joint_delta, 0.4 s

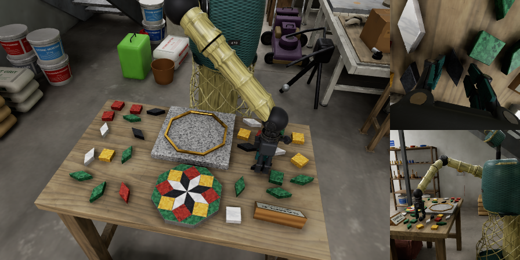R joints 114 8 41 86 125 52 -20, 805 30 32, 0 -1 -100, 97 -26 0, 54. Torso joints 634. Base. Camera 1458 -282 852, -72 5 -69, 6 100 1

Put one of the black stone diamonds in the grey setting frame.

R500500499501499499501471 B500500500
